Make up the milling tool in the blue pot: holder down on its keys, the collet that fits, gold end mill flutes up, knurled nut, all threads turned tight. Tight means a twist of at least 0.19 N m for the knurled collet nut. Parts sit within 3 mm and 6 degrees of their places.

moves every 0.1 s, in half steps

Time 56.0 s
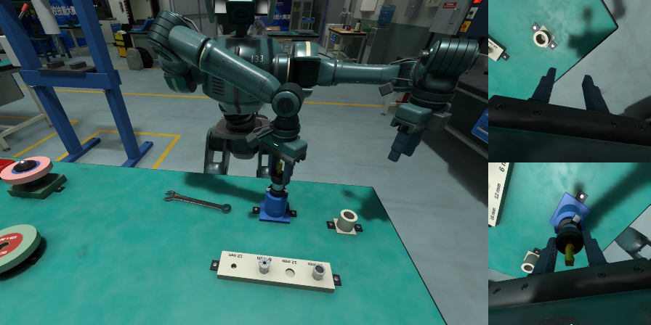C535 R523595364500600501447500585041e459513392 L594573360500600500589500545044e628541423

R500504500500618500510
R500502500500576500508
R500502500500520500500
R500500500500454500500
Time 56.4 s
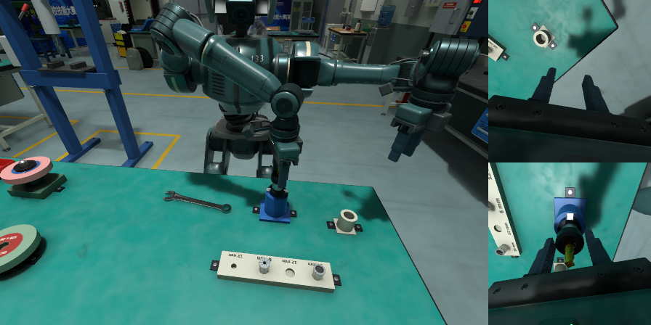C535 R523595364501600500484500599049e461510394 L594573360500600500589500545044e627541423

R500500500500406500500
R500500500500384500500
R498500500500380500500
R498500500498378500500
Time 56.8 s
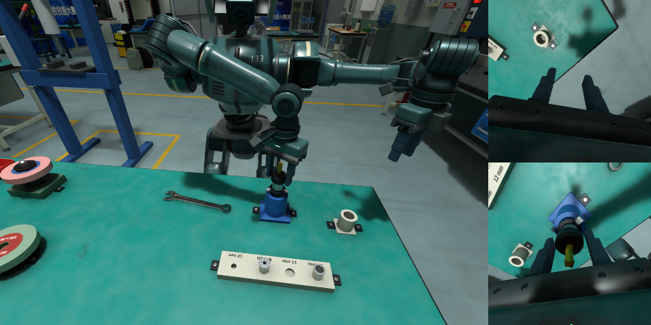C535 R523595364500600501417499556049e458515391 L594573360500600500590500545044e627541423

R500500500498378500500
R500500500500378500500
R500498498500380500500
R500498498498380500500
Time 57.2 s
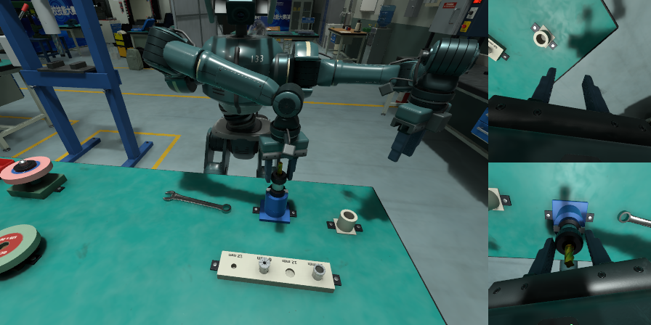C535 R523595364499600501401500483049e455520388 L594573360500600500590500545044e627541423

R500500500498378500500
R500500500498378500500
R500500500500378500500
R500500500500378500500
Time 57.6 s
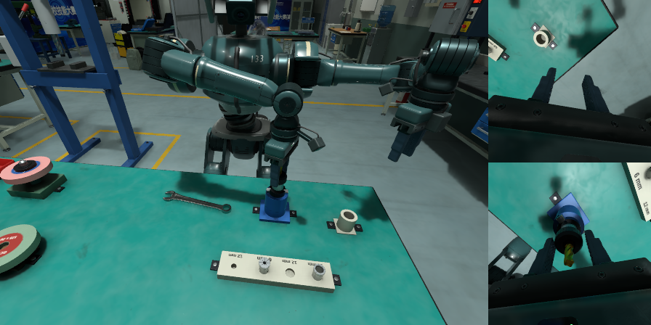C535 R523595364499600500459500409049e454524387 L594573360500600500589500545044e627541423

R500500500500380502500e496510498
R502500500498380500500
R502500500498378500500
R500502500500378500500
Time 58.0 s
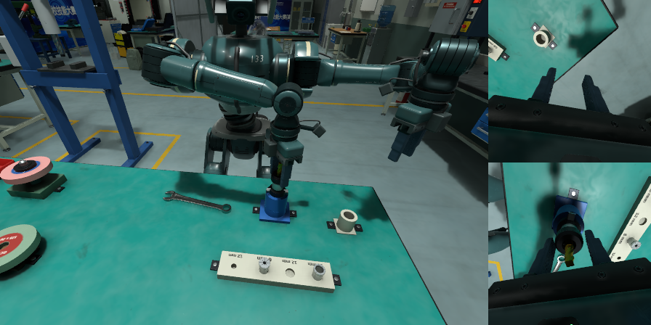C535 R523595364500600499543499410049e453527386 L594573360500600500589500545044e627541423

R500500498500378500500
R500500498498378500500
R500498500498378500500
R500500500500380502500
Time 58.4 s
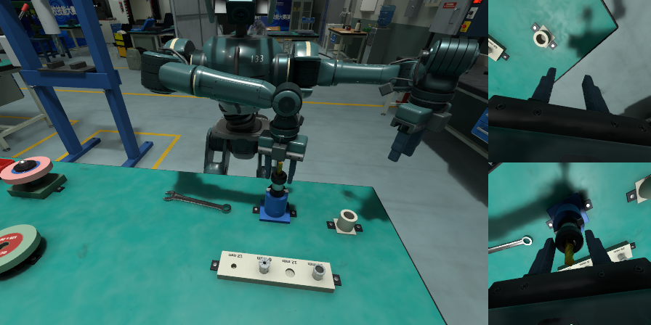C535 R523595364500600499597499475049e451531385 L594573360500600500589500545044e627541423

R500500500500380502500
R500500500498378500500
R500500500500378500500
R500500500500378500500
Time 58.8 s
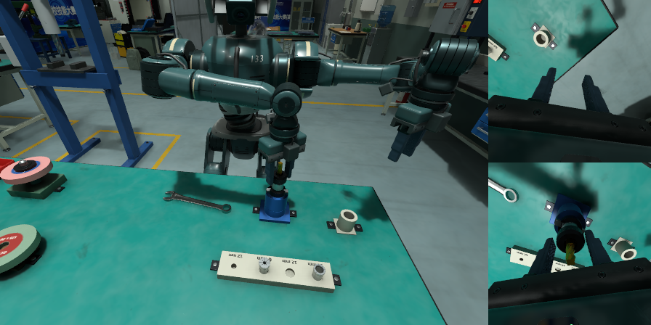C535 R523595364501600500582500557049e451533385 L594572360500600500590500545044e627541423

R502500502500386500480
R500502502498428500500
R500500500
hold
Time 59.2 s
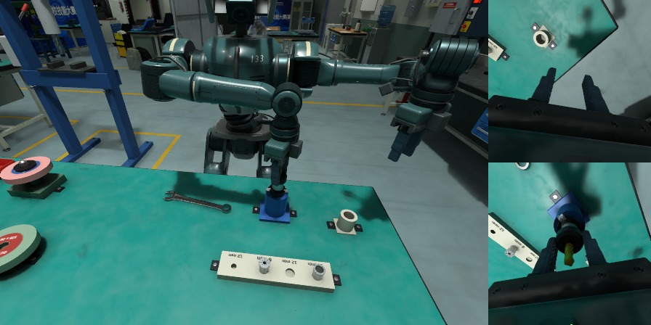C535 R523595365501600500551500586040e451535385 L594573360500600500589500545044e627541423

hold
R498500498500500500500
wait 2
R500500498500548500500e502488502
R500500498500596500500
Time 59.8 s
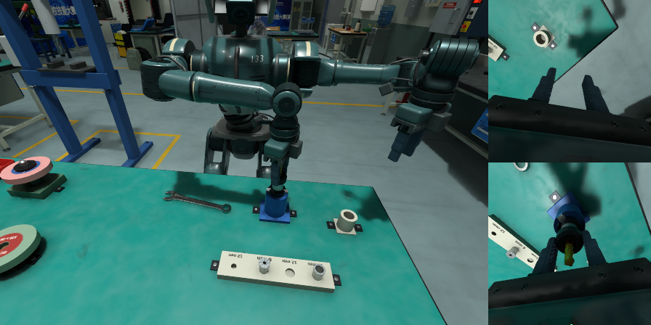C535 R523595364501600500560499580040e451534385 L594573360500600500589500545044e627541423

R500500498500620500500
R500502498502622500500
R500502498502622500500
R500502498502622500500
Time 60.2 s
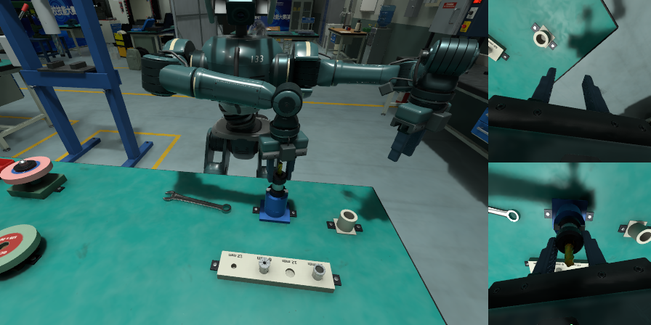C535 R523595364500600499598500517040e452532385 L594572360500600500589500545044e627541423

R500502500500622498500
R500502500500622498500
R500502500500622498500
R502502498502622498500e506482504
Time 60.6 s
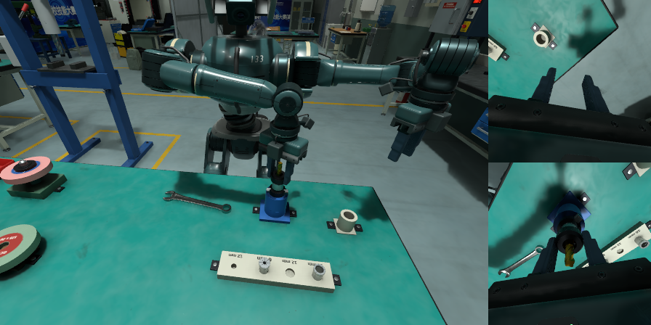C535 R523595364499600499577500436040e452529386 L594572360500600500590500545044e627541423

R502502498500622498500
R502502498500622498500
R502502498500622498500
R502502498500622498500
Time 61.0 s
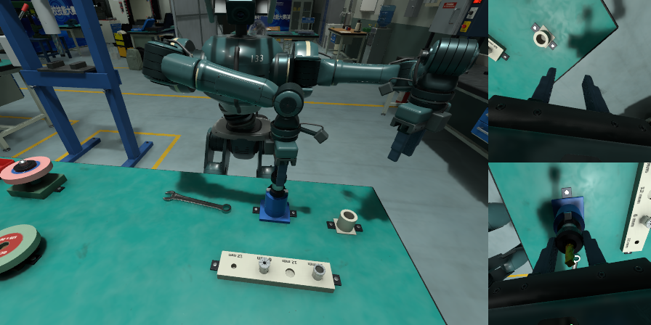C535 R523595364499600500501500400040e454526387 L594572360500600500590500545044e627541423

R502502498500622500500
R502502498500622500500
R502502498500622500500
R500502498500622498500e506476508
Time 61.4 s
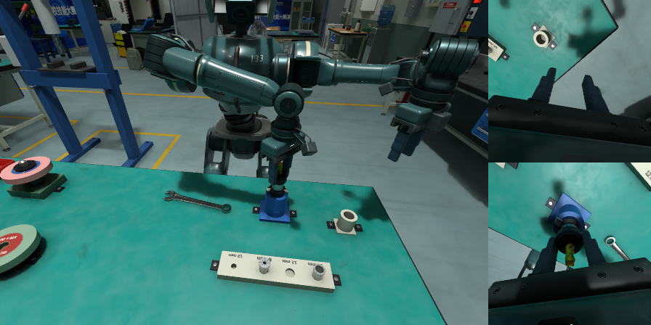C535 R523595364499600501417499444040e455523388 L594572360500600500590500545044e627541423

R500502498500622500500
R502502498500622500500
R502502498500622500500
R502504500500622500500
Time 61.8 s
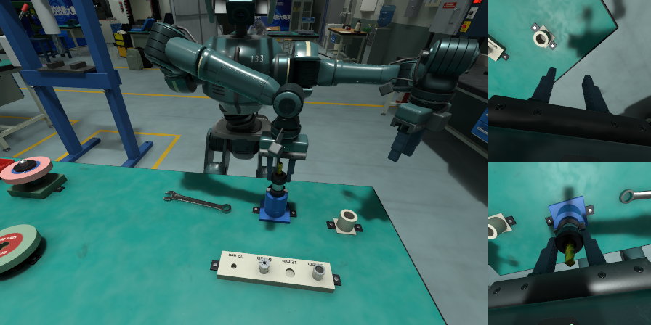C535 R523595364499600501404499527040e457518389 L594572360500600500589500545044e627541423

R500504500500620500500
R500504500500620500500
R500504500500622500500
R500504500500614500510
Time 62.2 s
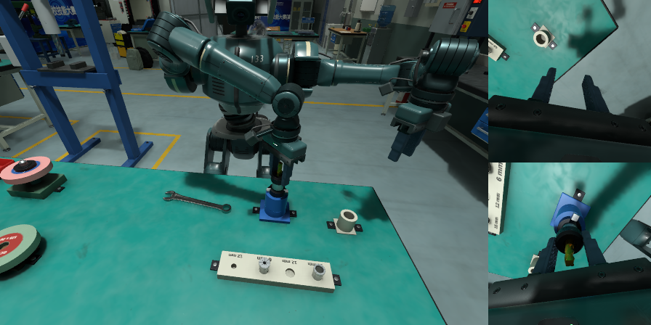C535 R523595364500600501448499586040e459513392 L594572360500600500589500545044e627541423

R500504500500572500500
R500502500500520500500
R500500500500456500500
R500500500500406500500
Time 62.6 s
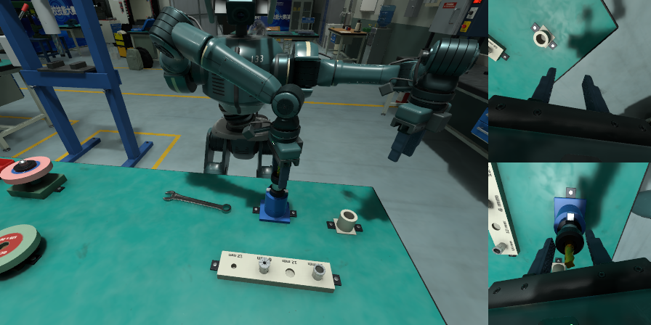C535 R523595364500600501476499597050e460512393 L594573360500600500589500545044e627541423

R500500500500382500500
R500498500498378500500
R500498500498378500500
R500500500500378500500
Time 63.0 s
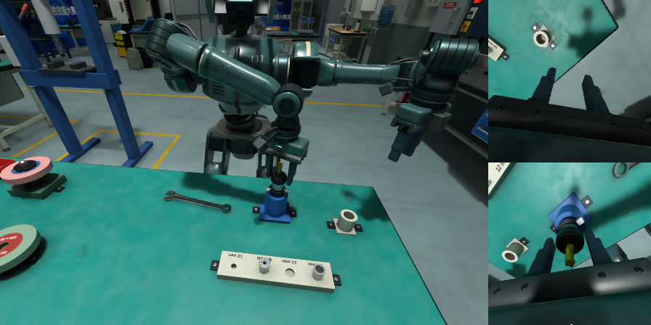C535 R523595364499600500411499546050e457517390 L594572360500600500590500545044e627541423

R500500498500380500500
R500500500500380500500e492514494
R500500500500378500500
R500500500500378500500
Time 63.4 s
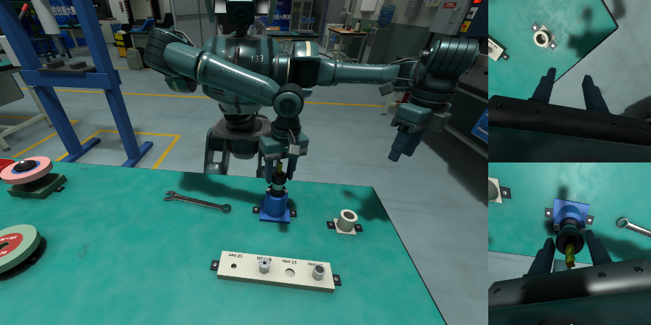C535 R523595364499600500408499462050e455521388 L594572360500600500590500545044e627541423

R500502498500380500500
R500500500498380500500
R500500500498378500500
R498500500500378500500
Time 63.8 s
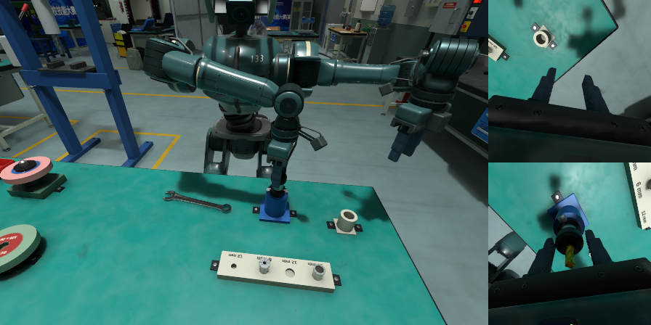C535 R523595364499600499469499405050e454525387 L594573360500600500590500545044e627541423

R500500498500378500500
R500500500500378500500
R500500500498378500500
R500500500498378500500
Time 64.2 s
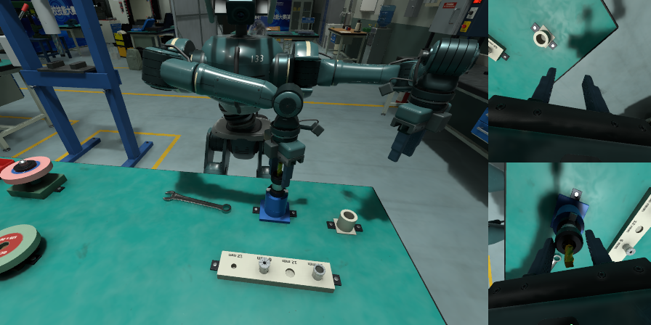C535 R523595364499600499543500410050e452529386 L594573360500600500589500545044e627541423

R500500500500380500500
R500500500500380502500
R500500498498378500500
R500500500498378500500
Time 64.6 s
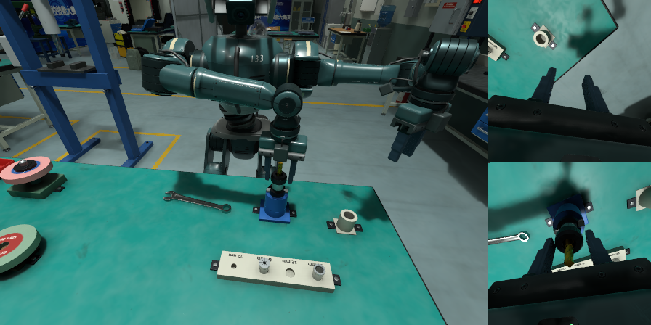C535 R523595364500600499599499485050e451532385 L594573360500600500589500545044e627541423

R500500500500378500500
R502500500500378502500
R500500500500378500500e500502500
R500500502498388500479
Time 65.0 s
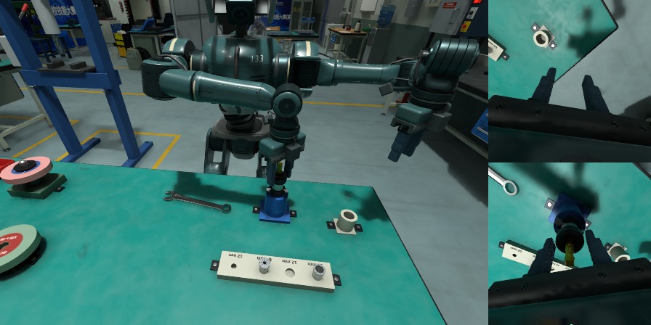C535 R523595364501600500575499566050e451534385 L594573360500600500589500545044e627541423

R500500500498428500500 L500500500
R500500500
hold
hold
hold
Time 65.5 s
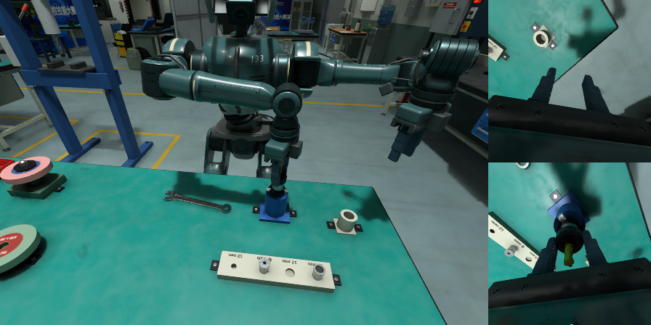C535 R523595364501600500550500586041e451534385 L594573360500600500589500545044e628541423

hold
R498502498500550500500
R498502498502598500500
R498502498502622500500
